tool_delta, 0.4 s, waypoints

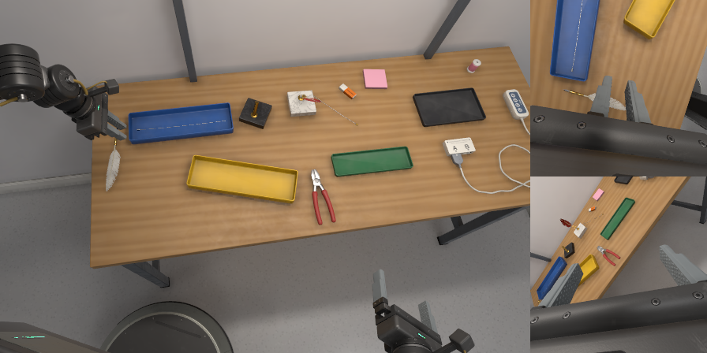R 302 745 73, 20 56 80, 82 36 -45, 110. L -324 847 472, 36 93 4, 15 -1 -99, 20. Base. Camera 1060, 4 92 39, 100 -5 0

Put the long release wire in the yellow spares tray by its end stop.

R500500500 L434378577501499500500 B500500500
